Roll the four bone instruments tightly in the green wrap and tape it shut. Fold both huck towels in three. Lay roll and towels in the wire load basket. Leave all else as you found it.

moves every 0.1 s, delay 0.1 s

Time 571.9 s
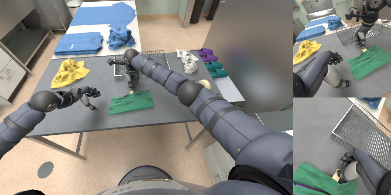C554 R476639375498589455490544589020t515529624i521564625m504564625r488565621l472567610e538581319 L439624338543590504511500401070t515496624i521411625m504410625r488410622l473408608e375592245 E494554

hold
hold
hold
hold
R500499499499500500500e501496502
R500498498e503494504
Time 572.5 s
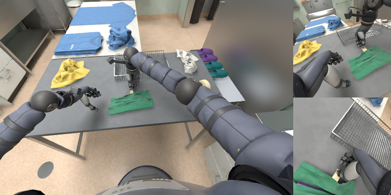C554 R476639375499588453490546588020t515529624i521564625m504564625r488565621l472567610e537580319 L439624338543590504511500401070t515496624i521411625m504410625r488410622l473408608e375592245 E494554

R501497497498501500500e504495503
R501497496e504496502 Le497496501
R501496496498500500500e503496502
R500496496498500500500e503495502
R500496495498500500500e504496502
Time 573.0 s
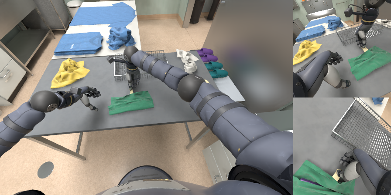C554 R476637373498587450491550586020t515529624i521564625m504564625r488565621l472567610e539577321 L439624338543590504511499401070t515496624i521411625m504410625r488410622l473408608e374591245 E494554

R501496496498500500500e503496502
R501496496498500500500e503495503
R501496497498500500500e502496502
R501498497498500500500e501496502
R500498498e501495502
